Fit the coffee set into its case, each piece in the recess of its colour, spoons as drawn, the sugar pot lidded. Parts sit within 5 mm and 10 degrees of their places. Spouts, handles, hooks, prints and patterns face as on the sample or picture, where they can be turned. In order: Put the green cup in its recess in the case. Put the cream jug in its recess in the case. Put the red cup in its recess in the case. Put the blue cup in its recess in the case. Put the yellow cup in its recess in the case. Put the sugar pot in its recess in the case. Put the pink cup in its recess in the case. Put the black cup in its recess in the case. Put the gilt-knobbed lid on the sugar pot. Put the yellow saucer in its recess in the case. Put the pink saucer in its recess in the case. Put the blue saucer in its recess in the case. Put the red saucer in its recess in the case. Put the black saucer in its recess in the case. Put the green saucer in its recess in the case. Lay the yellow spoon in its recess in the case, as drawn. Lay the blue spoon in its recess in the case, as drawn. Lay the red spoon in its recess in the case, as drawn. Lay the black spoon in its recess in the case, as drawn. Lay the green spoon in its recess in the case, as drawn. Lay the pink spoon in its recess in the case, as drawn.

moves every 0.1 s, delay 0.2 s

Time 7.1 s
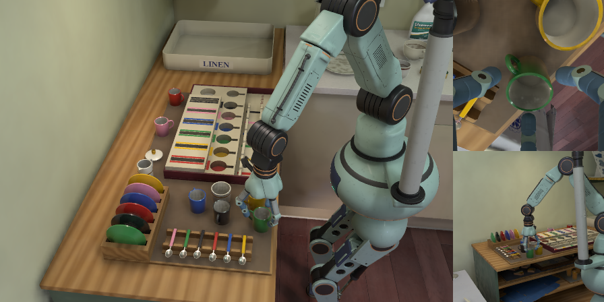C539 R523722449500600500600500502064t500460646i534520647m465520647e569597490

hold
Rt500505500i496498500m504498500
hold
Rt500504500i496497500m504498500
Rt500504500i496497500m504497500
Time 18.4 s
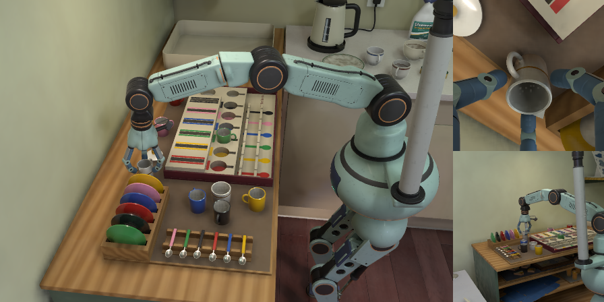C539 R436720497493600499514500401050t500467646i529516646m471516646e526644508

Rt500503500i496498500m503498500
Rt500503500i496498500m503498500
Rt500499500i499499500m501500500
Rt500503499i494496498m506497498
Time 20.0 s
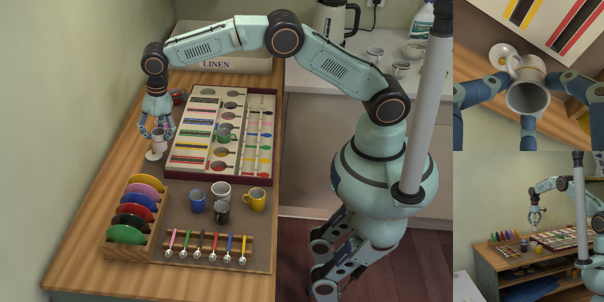C539 R450702520493600501487500401041t500471646i524514646m475514646e539618519

R531499552500517499500
R531500553501517499500
R531500552501517499500
R532500552500517499500
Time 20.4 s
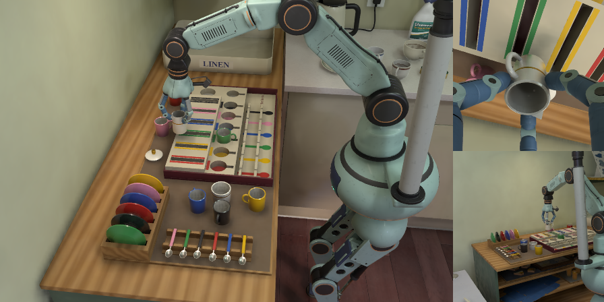C539 R464702543494600502462500407041t500471646i524514646m475514646e548609528

R532500552500517500500
R531499552501517500500
R531499552501517499500
R531500552501517499500i488493495m512492496
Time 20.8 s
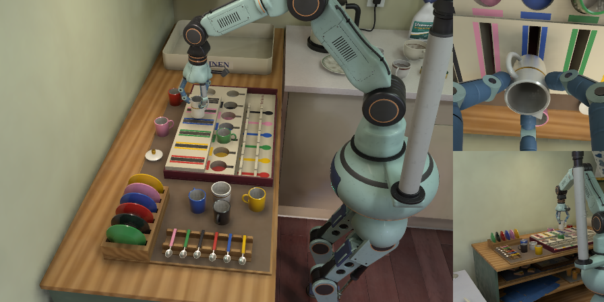C539 R477702566495600503440500420041t500471646i524514646m475514646e555603537

R531500551501516500500
R531500551501516500500
R531500552501517500500
R531500552501517500500
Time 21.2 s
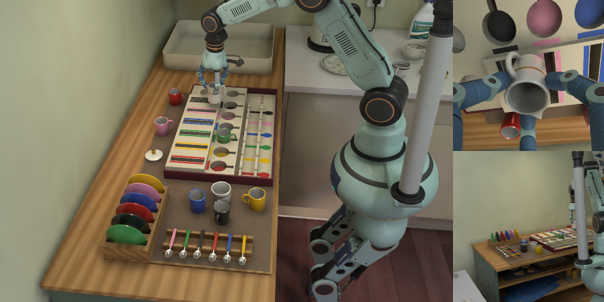C539 R491702588496600505422500437041t500471646i524514646m475513646e561602545

R528504546501515500500
R522514536501512500500
R515519525501509500500
R507517513
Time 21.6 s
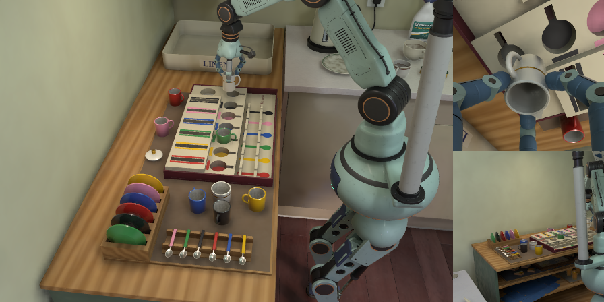C539 R503705608497600506410500457041t500471646i524514646m475513646e564603554

R502511504500501500500
hold
hold
R500499500
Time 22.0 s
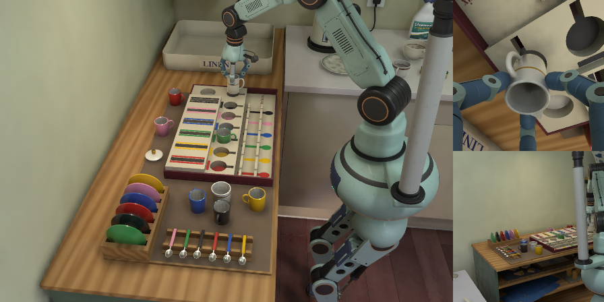C539 R505710612497600506408500460041t500471646i524514646m475513646e563605557

hold
R500500500
R499502499501499499500
R498503499
R498503499500499499500
R499503500500499500500
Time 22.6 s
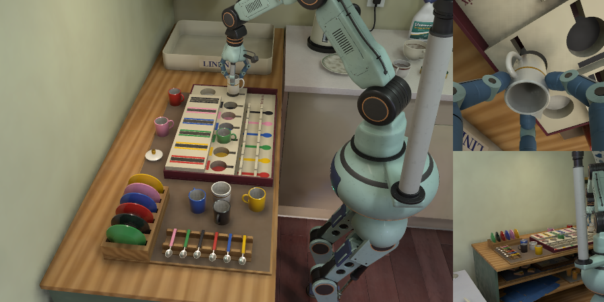C539 R505711612498600507409501459041t500471646i524514646m475513646e563606556

R500504500500499500500
R500505500
R500505500
R500505500
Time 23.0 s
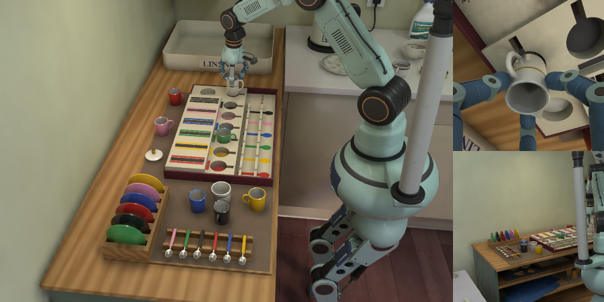C539 R504712611498600507409501458041t500471646i524514646m475513646e562607557

R500505500
R500505500
R500505500
R500505500
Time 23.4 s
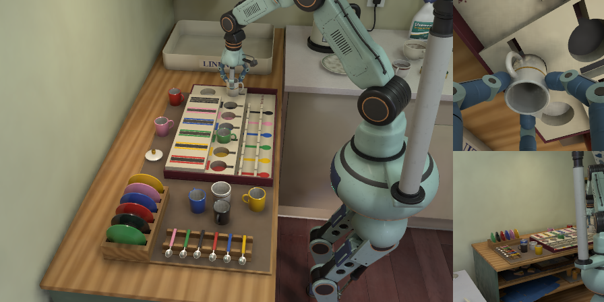C539 R504715611498600507409501458041t500471646i524514646m475513646e561608557

R500505500
R500505500
R500505500
R500504500
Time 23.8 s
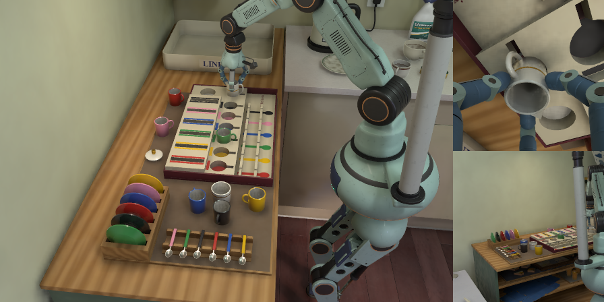C539 R504717612498600507409501458041t500471646i524514646m475513646e561608558

Ri489492495m512493495
hold
hold
R501501500t500505498i494496498m506497498
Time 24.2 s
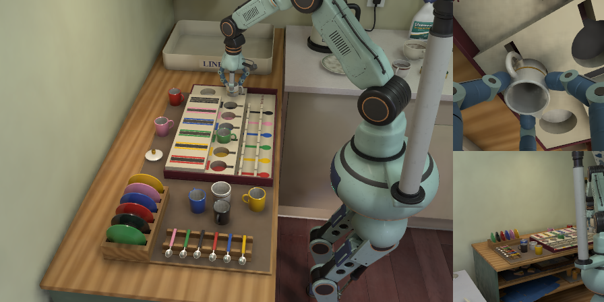C539 R504718612498600507409501458041t500471646i524513646m475513646e560609558

Rt500501500i500501500m500500501
R500500500t500498500i502501500m498501500
R500498500t500496500i503502500m497502500
R500493500t500490500i509505500m491505499
R500486500i509505500m492505500
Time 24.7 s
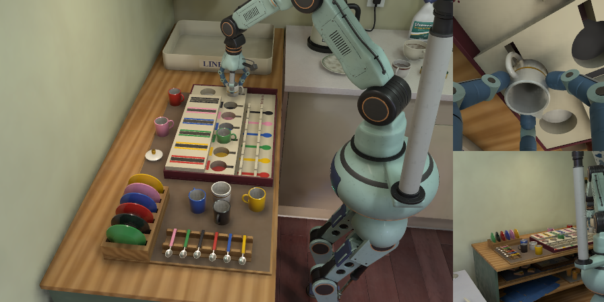C539 R504718612498600507409501458045t500469646i526515646m473515647e561609558

R500480499t500495500i506504500
R498478499
R490485500500497501500
R479495499501493501500
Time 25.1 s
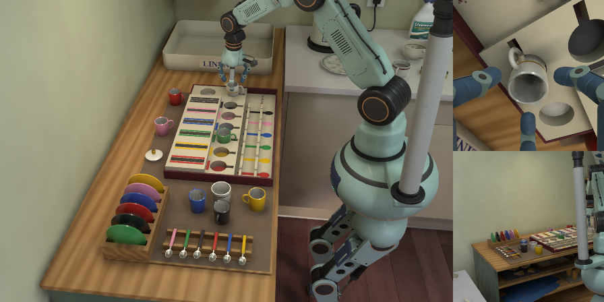C539 R504712611498600507409501458063t500460646i534519646m466519647e563606556

R463500498501488502500
R448500497502484503500
R439500496503481504500
R436501495503480505500
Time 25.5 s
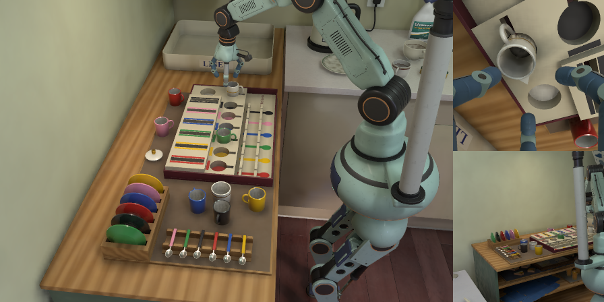C539 R492709611495600508415500447063t500460646i534520646m465520647e556612557

R435501496503480505500
R438501496504481505500
R446506497504483504500
R456510498503486503500
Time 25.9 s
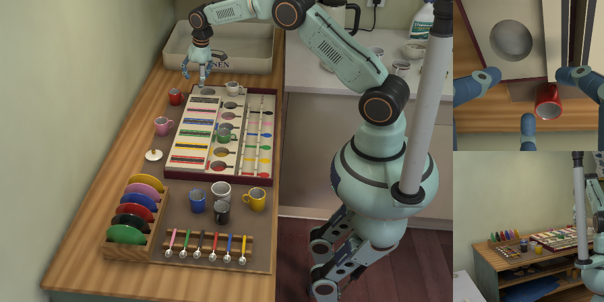C539 R465709609487599509435498424063t500460646i534520646m465520647e543628558

R473514499502492503500
R488515500501497502500
R496509500
R499503500
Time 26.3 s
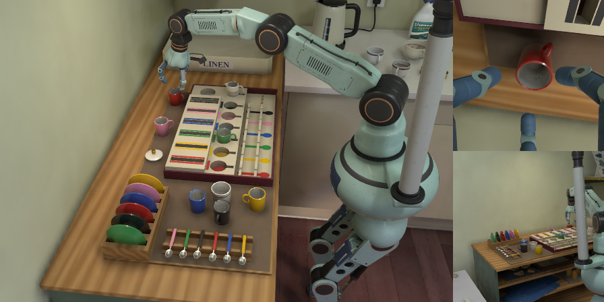C539 R449714608482598510448500414063t500460646i534520646m465520647e536644560

hold
hold
hold
R500500500500499500500
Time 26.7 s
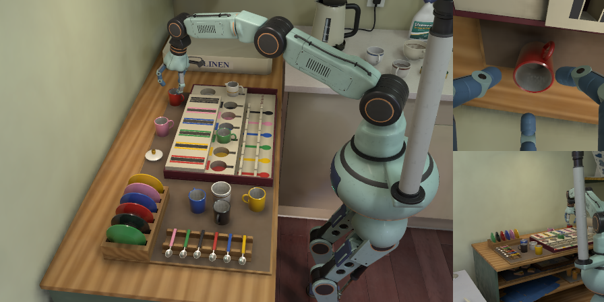C539 R448715608481598510449499414063t500460646i534520646m465520647e536644560

R500503499
R500507498500499500500
R500513498
R500519498500499499500
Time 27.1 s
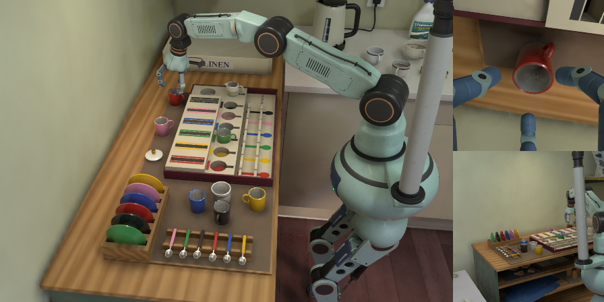C539 R448717607481598510450499414063t500460646i534520646m465520647e536644560

R500518499
R500511500
hold
hold
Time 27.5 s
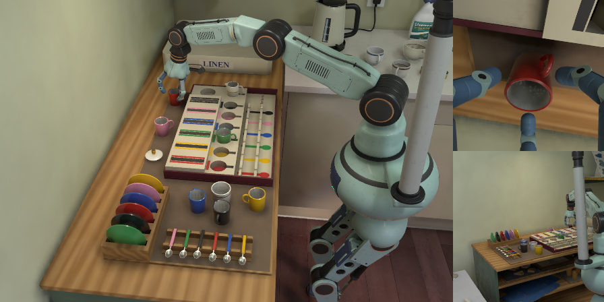C539 R448723607482598510451500413063t500460646i534520646m465520647e535646560

hold
Rt500504500i496498500m504498500
hold
Rt500504500i496497500m504498500
Rt500504500i496497500m504498500
